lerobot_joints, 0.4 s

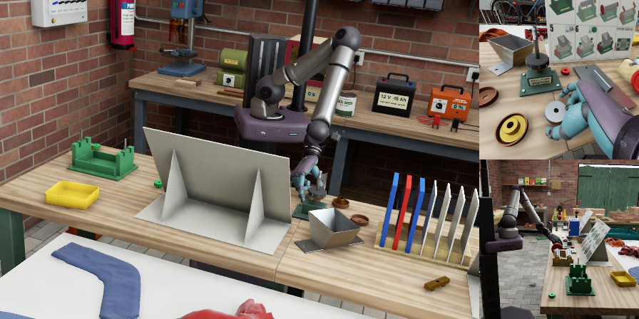R joints -59 49 -42 126 39 -15 66, 512 76 17, 44 25 -86, 49 -87 -1, 48, tips 15 4 124, 15 92 125, 6 43 73, -10 40 64, -22 40 58. Torso joints 697. Base. Camera 1991 -454 733, -91 17 -37, 15 98 9
{"j1.pos": -58.7, "j2.pos": 49.0, "j3.pos": -41.9, "j4.pos": 125.5, "j5.pos": 39.5, "j6.pos": -14.5, "j7.pos": 65.6, "grip.pos": 50, "thumb_x.pos": 15.1, "thumb_y.pos": 4.2, "thumb_z.pos": 124.2, "index_x.pos": 15.3, "index_y.pos": 91.7, "index_z.pos": 124.9, "middle_x.pos": 6.1, "middle_y.pos": 43.4, "middle_z.pos": 73.4, "ring_x.pos": -9.9, "ring_y.pos": 40.3, "ring_z.pos": 64.5, "little_x.pos": -22.0, "little_y.pos": 39.8, "little_z.pos": 57.6, "t1.pos": 697.4, "forward.pos": 0.0, "left.pos": 0.0, "turn_left.pos": 0.0}

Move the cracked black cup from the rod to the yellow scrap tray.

{"j1.pos": -67.7, "j2.pos": 44.1, "j3.pos": -56.1, "j4.pos": 125.2, "j5.pos": 41.7, "j6.pos": -3.4, "j7.pos": 60.0, "grip.pos": 49, "thumb_x.pos": 15.3, "thumb_y.pos": 4.8, "thumb_z.pos": 124.2, "index_x.pos": 15.3, "index_y.pos": 89.4, "index_z.pos": 125.6, "middle_x.pos": 6.1, "middle_y.pos": 43.3, "middle_z.pos": 73.5, "ring_x.pos": -9.9, "ring_y.pos": 40.3, "ring_z.pos": 66.2, "little_x.pos": -21.7, "little_y.pos": 39.7, "little_z.pos": 57.9, "t1.pos": 697.4, "forward.pos": 0.2, "left.pos": 0.0, "turn_left.pos": 0.0}
